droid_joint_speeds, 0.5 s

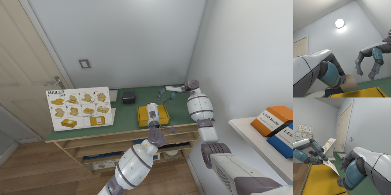R joints 45 22 4 80 85 -93 -40, 721 -248 1021, -11 58 -81, 55 71 44, 30, tips 21 33 153, 30 83 154, 6 83 155. L joints 29 6 -53 109 -66 -57 82, 660 -153 1036, 86 -17 -48, -50 -21 -84, 0, tips 22 -46 153, 26 -61 154, 9 -55 79. Torso joints 540. Base. Camera 150 -15 1530, 77 -14 -62, -18 -98 0

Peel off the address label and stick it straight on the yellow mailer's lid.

[0.00, 0.00, 0.00, 0.00, 0.00, 0.00, 0.00, 0.75, 0.000, 0.000, 0.000, 0.000, 0.000, 0.000, 0.000, 0.000, 0.000, -0.07, 0.04, -0.05, -0.01, -0.11, -0.01, 0.11, 1.00, 0.000, 0.000, 0.000, 0.000, 0.000, 0.000, 0.000, 0.000, 0.000, 0.000, 0.000, 0.000, 0.000]
